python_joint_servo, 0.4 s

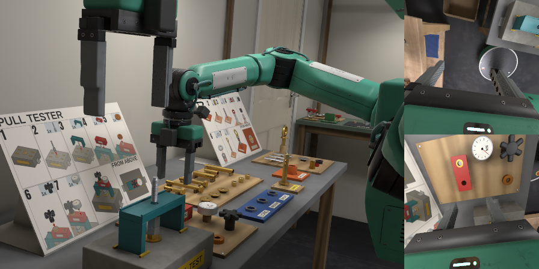R joints 105 12 -101 90 -75 82 -14, 567 43 129, 0 0 -100, -100 1 0, 60. L joints 17 120 7 112 126 -100 23, 377 474 349, 0 0 -100, 0 -100 0, 110. Torso joints 573. Camera 83 871 403, 44 -88 -18, -88 -46 6
right.servo_j([1.838, 0.201, -1.770, 1.563, -1.304, 1.427, -0.243])
right.gripper.move(0.060)
left.servo_j([0.289, 2.090, 0.118, 1.952, 2.205, -1.747, 0.393])
left.gripper.move(0.110)
torso.move(0.573)

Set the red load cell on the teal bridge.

right.servo_j([1.768, 0.283, -1.835, 1.596, -1.383, 1.358, -0.291])
left.servo_j([0.291, 2.088, 0.116, 1.952, 2.203, -1.748, 0.392])
